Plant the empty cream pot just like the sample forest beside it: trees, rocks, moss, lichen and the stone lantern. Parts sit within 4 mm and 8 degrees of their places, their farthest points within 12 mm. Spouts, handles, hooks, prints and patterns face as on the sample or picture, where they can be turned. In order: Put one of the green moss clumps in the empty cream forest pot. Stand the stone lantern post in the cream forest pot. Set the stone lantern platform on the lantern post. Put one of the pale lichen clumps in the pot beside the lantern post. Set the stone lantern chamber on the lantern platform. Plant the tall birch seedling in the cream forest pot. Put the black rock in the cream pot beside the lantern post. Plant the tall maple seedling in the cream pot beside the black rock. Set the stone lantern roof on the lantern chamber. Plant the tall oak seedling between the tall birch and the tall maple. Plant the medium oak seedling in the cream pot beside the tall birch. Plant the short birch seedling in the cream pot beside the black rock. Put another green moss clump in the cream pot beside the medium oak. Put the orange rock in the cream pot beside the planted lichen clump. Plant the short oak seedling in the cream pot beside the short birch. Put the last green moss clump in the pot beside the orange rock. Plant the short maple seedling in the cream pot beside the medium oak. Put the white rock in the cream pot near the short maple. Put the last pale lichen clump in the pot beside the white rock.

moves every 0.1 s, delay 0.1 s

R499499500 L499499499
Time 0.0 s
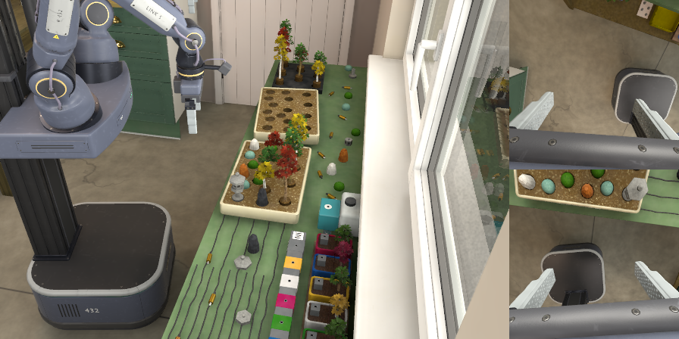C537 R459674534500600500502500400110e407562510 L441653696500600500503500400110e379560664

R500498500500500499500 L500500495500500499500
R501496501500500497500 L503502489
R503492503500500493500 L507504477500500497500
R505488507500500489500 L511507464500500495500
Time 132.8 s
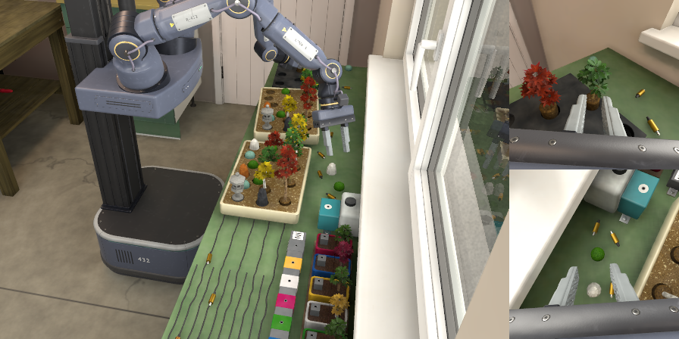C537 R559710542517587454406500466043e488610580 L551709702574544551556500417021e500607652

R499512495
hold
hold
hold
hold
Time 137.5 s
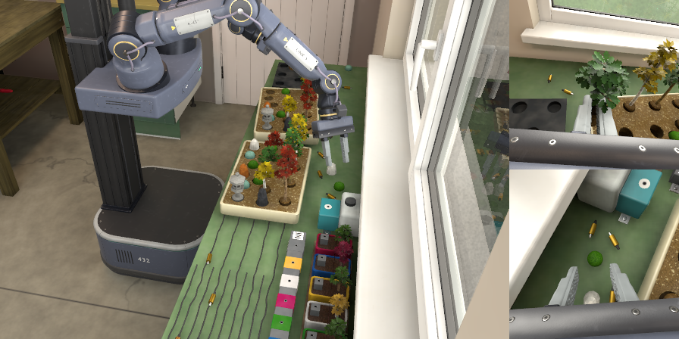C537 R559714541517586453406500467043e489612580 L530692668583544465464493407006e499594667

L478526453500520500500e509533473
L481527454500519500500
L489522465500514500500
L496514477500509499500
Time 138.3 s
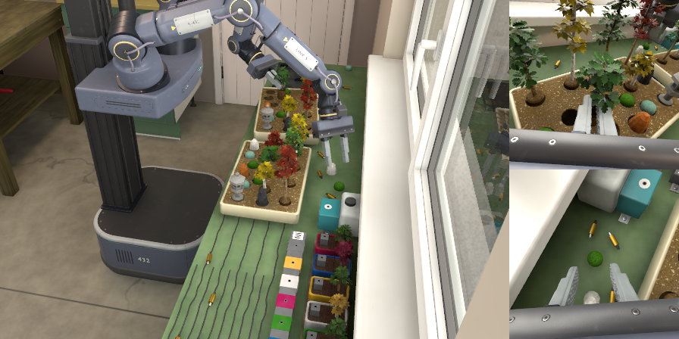C537 R559714541517586453406500467043e489612580 L522706645566544440435493424006e502608656

hold
L501500494
L503500487
L505501480
L507501476
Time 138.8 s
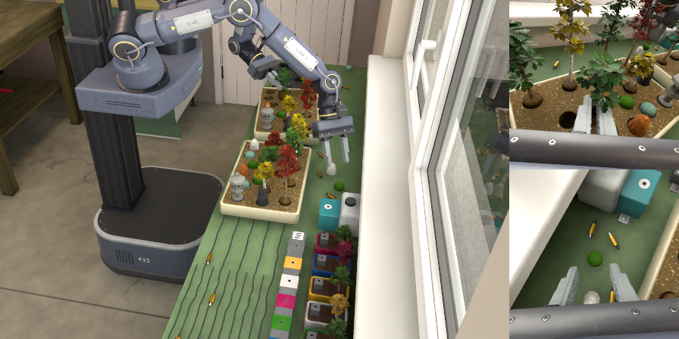C537 R559714541517586453406500467043e489612580 L524706641566544440435493424006e501607654

L507502474
L507503476e492500485
L504506484
L501509491
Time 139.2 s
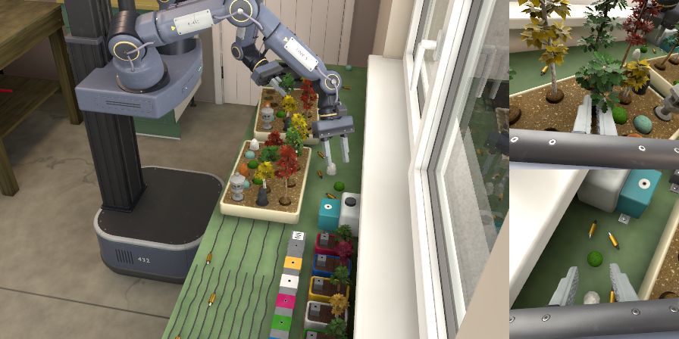C537 R559714541517586453406500467043e489612580 L527708631566544440435493424006e498607648

L500510498
L499511500
L499511501
L499511501
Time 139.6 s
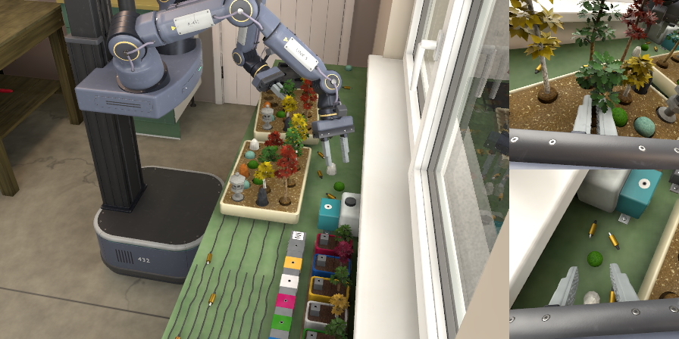C537 R559714541517586453406500467043e489612580 L527712630566544440435493424006e500611648

L499511501
L499510501
hold
L499503501500500500500
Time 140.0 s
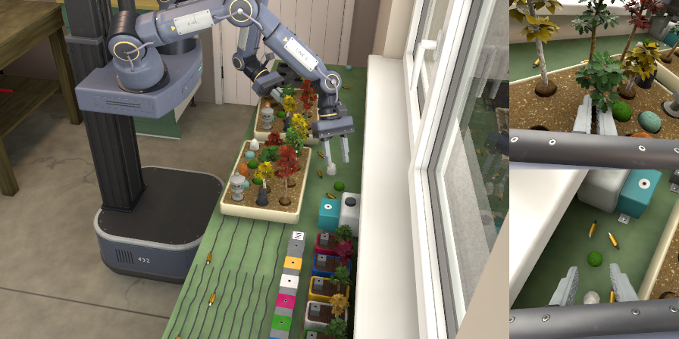C537 R559714541517586453406500467043e489612580 L527716630567543439435493424006e501615648

hold
hold
L499501500
L499499500501500501509
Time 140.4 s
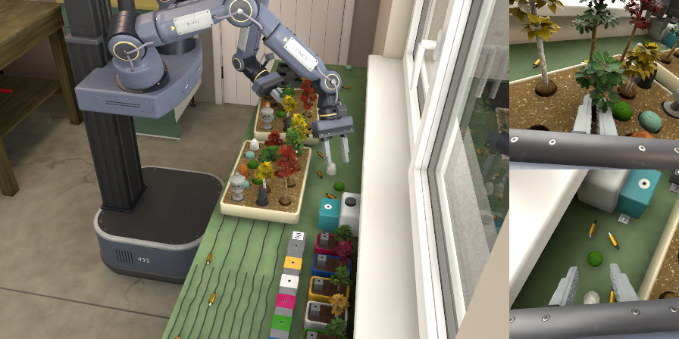C537 R559714541517586453406500467043e489613580 L527716630567543439435493424006e501616648

hold
L499498500501500500500
hold
hold
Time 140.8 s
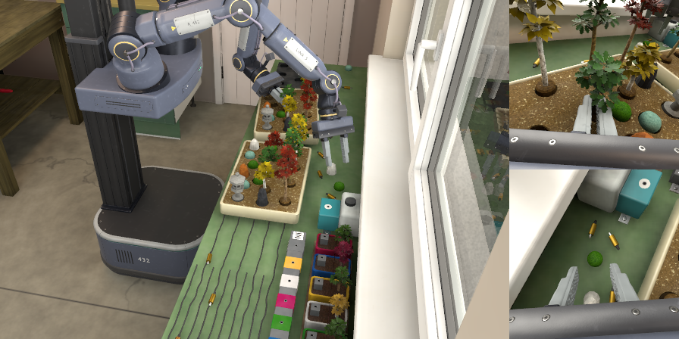C537 R559714541517587453406500467043e489612580 L527715630567544439435493424015e501615648

hold
R499500500 L499499501
R500505497 L494498505
R501511493 L489497510
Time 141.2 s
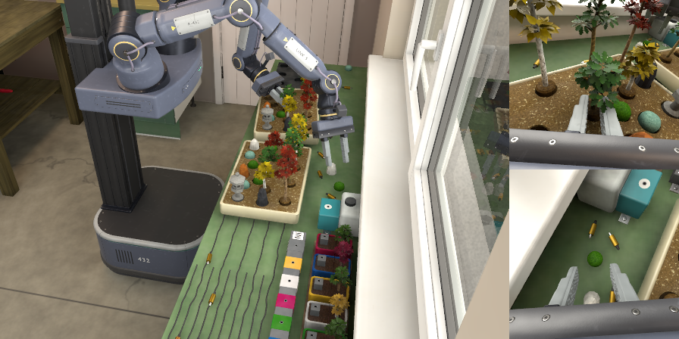C537 R559714540517586453406500467043e490613580 L526715631567544439435493424015e501615648

R502520489 L485496514
R503524486500500500497 L483496516
R503523488 L483494522502499502500e501499503
R502517491 L485490527504497504505
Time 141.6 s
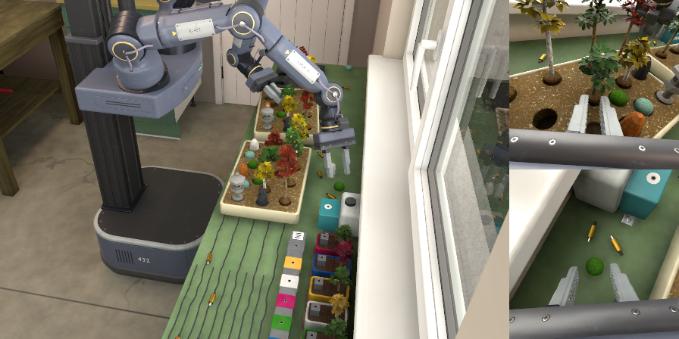C537 R561723535516587453406500467043e491622576 L520714637566545440436493424015e502616650

R501512493 L489481532508496507500
R501509494 L494475535511495510500
R501505497500500500497 L499478528510496509500
L500486519506497506500
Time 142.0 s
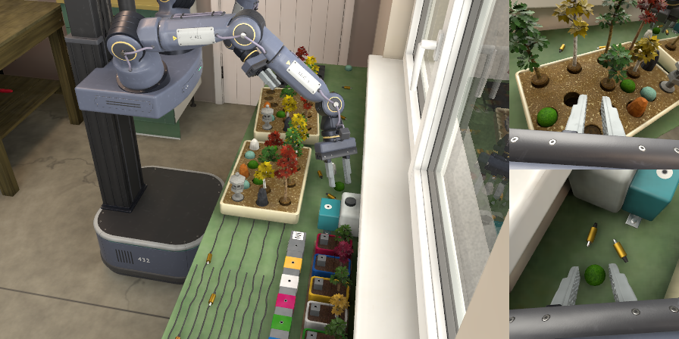C537 R561728533516587453406500467037e492627574 L517705650564559451441496419020e497599654

R499499500500500500497 L501494510503499503500
hold
R499499500500500499497 L500499500
hold
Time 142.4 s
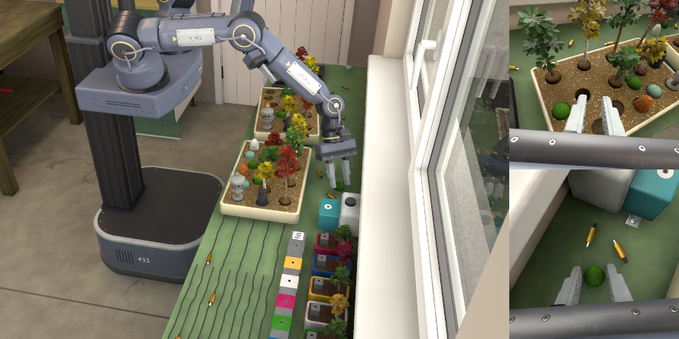C537 R561728533516587453406500467031e492627574 L517704653562562453442496419020e495595655

R499499501500500500497
hold
hold
R499499500
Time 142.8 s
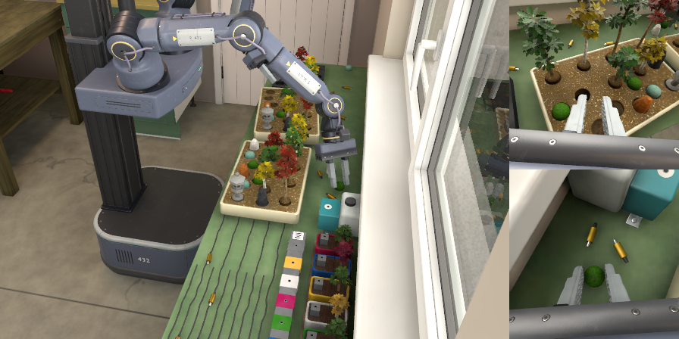C537 R561728533516587453406500467028e492627574 L517704652562562453442496419020e495594655

hold
R499498500500500500497 L500499502
R499491502500500500496 L503497507
R498481505500500500509 L508493515e500493510
R500465512500500499497e496472503 L514485529e499485522
R500454518500500500496 L517479541e498480533
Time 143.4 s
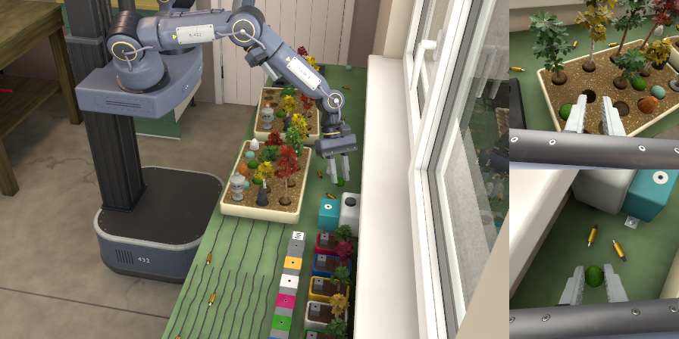C537 R561721535517587453406500467026e491621575 L521701658562562453442496419020e495592660

R502448524500498500509 L515481551e501483540
R501449528500496500500 L510487555e504491541
R498449532500494500500 L507494559e509502541
R492453534500493501497 L504502558e513512538
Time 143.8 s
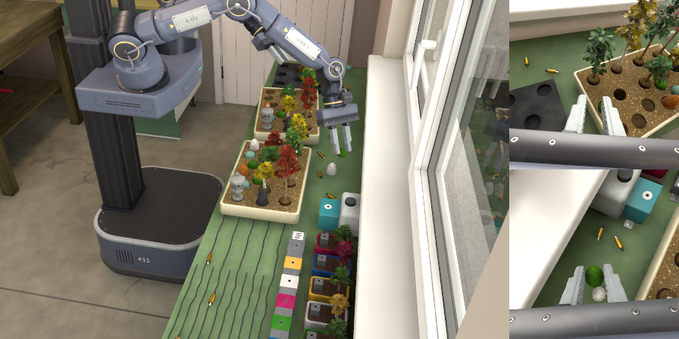C537 R561700546519587454407500462025e486604580 L525695681562562453442496419020e496587677

R485458537500492500509 L505509558500499499500e517522539
R478462540500491500500 L506513558499498497500e518529541
R471468541500491500500 L508515557497495493500e517536546
R465474539500491501500 L509516556495492490500e513541551
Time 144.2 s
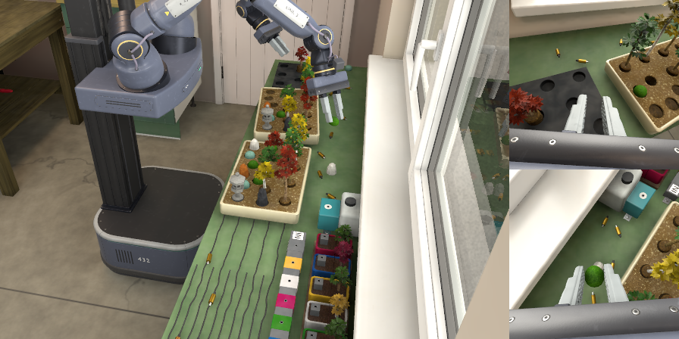C537 R553684562525586456413500451026e476586587 L528700704566559453444497417020e502599694

R461481538500491501500 L511516553494490487500e508542551
R459487538500490500500 L511516549495490487500e503542547
R456492539500490500500 L510515538496492490500e500535536
R455495539500490500500 L507510524498495493500e499523522
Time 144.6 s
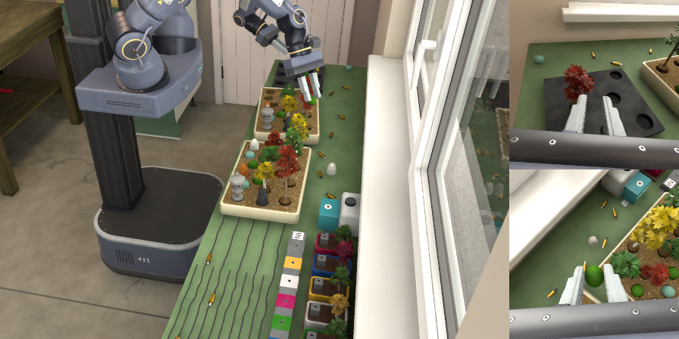C537 R539679576530586460420500440026e466575592 L532707723579545458454499411020e504611710

R456500538500491501500 L504505510
R456504539500490501500
R459508540500490500500
R461513543500490500500
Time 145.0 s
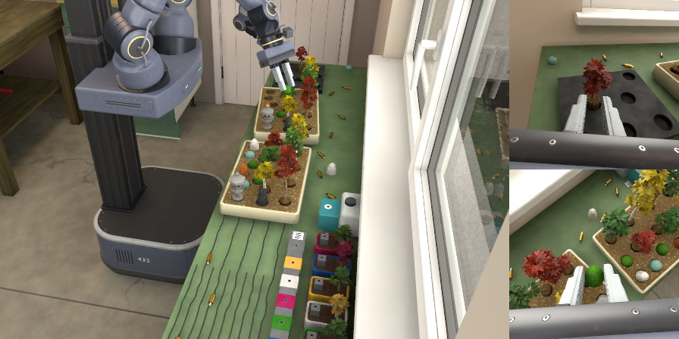C537 R519680594536586465430500428026e451566604 L533709727582541460456500410020e504617716

R466517545500491500500
R471521546501491501500
R478525549501491501500
R487528549500491500500
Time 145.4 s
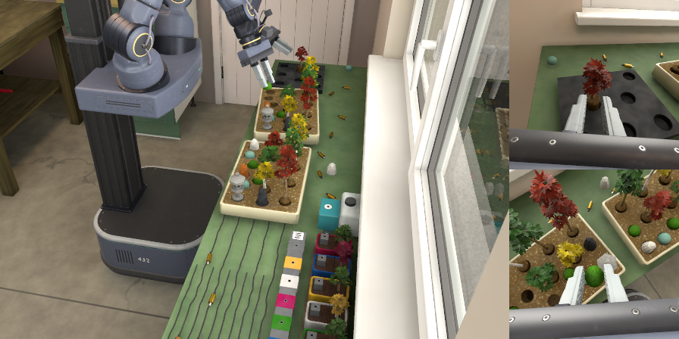C537 R507688613540587470440500420026e446569619 L533709727582541460456500410020e504617716

R499532549500492500500
R510533546501493500500
R519533541501495500500
R523531534e524534518
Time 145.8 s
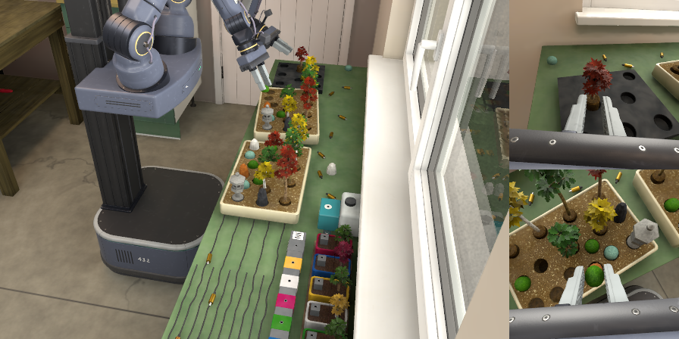C537 R510701632542587474448500415026e450581634 L533709727582541460456500410020e504617715

R519527524e522529512
R512519513
R505509505
R502503501500499500500
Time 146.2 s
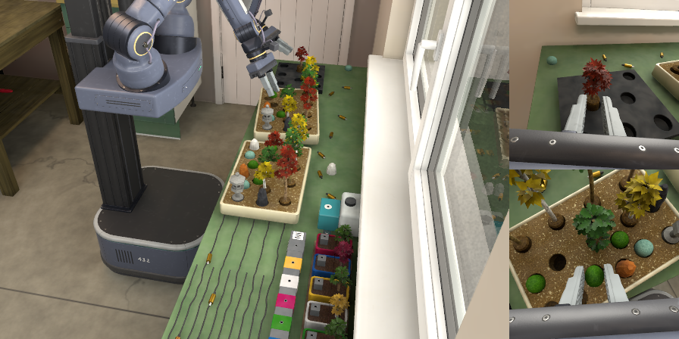C537 R516710639543587474448500414026e456591638 L533709727582541460456500410020e504617716

R500499499
hold
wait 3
R498499498 L499499499
hold
